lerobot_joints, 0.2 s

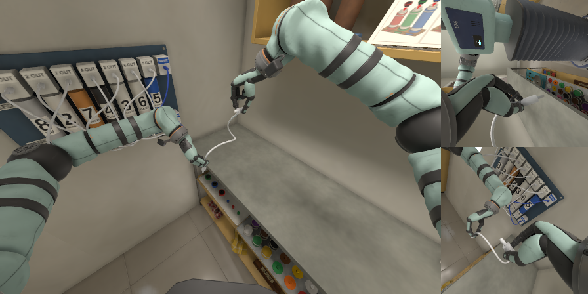R joints 95 45 -52 86 123 -94 39, 493 -23 1318, -3 1 -100, 58 82 -1, 3, tips 14 28 104, 14 49 105, 6 38 53. L joints 73 54 -65 86 -70 88 26, 463 90 1122, 25 -56 -79, 90 44 -2, 0, tips 12 -32 104, 19 -46 106, 3 -42 105. Torso joints 361. Base. Head 4 38. Camera 95 7 1502, 77 5 -64, 7 -100 0
{"right_j1.pos": 95.5, "right_j2.pos": 44.8, "right_j3.pos": -51.7, "right_j4.pos": 86.0, "right_j5.pos": 123.3, "right_j6.pos": -93.8, "right_j7.pos": 38.7, "right_grip.pos": 3, "right_thumb_x.pos": 13.9, "right_thumb_y.pos": 28.1, "right_thumb_z.pos": 104.3, "right_index_x.pos": 13.6, "right_index_y.pos": 49.0, "right_index_z.pos": 104.9, "right_middle_x.pos": 5.6, "right_middle_y.pos": 37.8, "right_middle_z.pos": 52.6, "left_j1.pos": 72.6, "left_j2.pos": 53.9, "left_j3.pos": -64.9, "left_j4.pos": 86.0, "left_j5.pos": -69.5, "left_j6.pos": 87.5, "left_j7.pos": 25.7, "left_grip.pos": 0, "left_thumb_x.pos": 11.9, "left_thumb_y.pos": -31.6, "left_thumb_z.pos": 104.5, "left_index_x.pos": 19.1, "left_index_y.pos": -45.9, "left_index_z.pos": 106.0, "left_middle_x.pos": 3.5, "left_middle_y.pos": -41.7, "left_middle_z.pos": 104.7, "t1.pos": 360.6, "forward.pos": 0.0, "left.pos": 0.0, "turn_left.pos": 0.0, "pan.pos": 4.0, "tilt.pos": 37.9}

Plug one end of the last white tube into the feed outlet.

{"right_j1.pos": 95.5, "right_j2.pos": 42.6, "right_j3.pos": -51.2, "right_j4.pos": 84.6, "right_j5.pos": 124.5, "right_j6.pos": -94.0, "right_j7.pos": 35.9, "right_grip.pos": 0, "right_thumb_x.pos": 17.1, "right_thumb_y.pos": 53.6, "right_thumb_z.pos": 93.0, "right_index_x.pos": 18.2, "right_index_y.pos": 24.3, "right_index_z.pos": 92.0, "right_middle_x.pos": 5.6, "right_middle_y.pos": 37.8, "right_middle_z.pos": 52.5, "left_j1.pos": 75.7, "left_j2.pos": 61.0, "left_j3.pos": -65.3, "left_j4.pos": 89.8, "left_j5.pos": -71.8, "left_j6.pos": 95.1, "left_j7.pos": 17.1, "left_grip.pos": 0, "left_thumb_x.pos": 12.9, "left_thumb_y.pos": -39.7, "left_thumb_z.pos": 102.4, "left_index_x.pos": 17.0, "left_index_y.pos": -37.5, "left_index_z.pos": 103.5, "left_middle_x.pos": 3.4, "left_middle_y.pos": -41.0, "left_middle_z.pos": 103.7, "t1.pos": 360.7, "forward.pos": 0.0, "left.pos": 0.0, "turn_left.pos": 0.0, "pan.pos": 4.0, "tilt.pos": 38.0}
